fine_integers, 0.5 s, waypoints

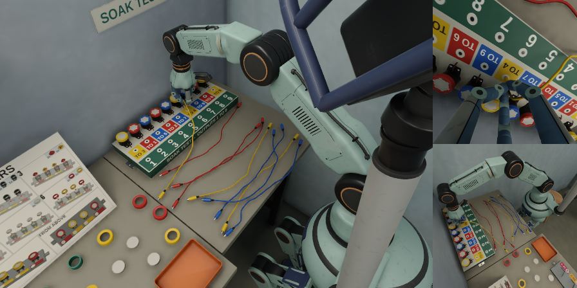R 621 -55 78, 2 0 -100, -2 100 0, 0, tips 0 -1 145, 8 5 148, -9 3 146. Base. Camera -1 489 781, 43 -49 -76, -77 -64 -3
62086,-5477,7828,-343,31260,71,0,0,-104,14488,767,530,14795,-892,327,14612,0,0,0

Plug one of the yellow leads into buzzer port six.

61925,-5750,7369,-348,31315,-49,0,0,328,14233,-453,-229,14054,220,-100,14088,11,-1,0
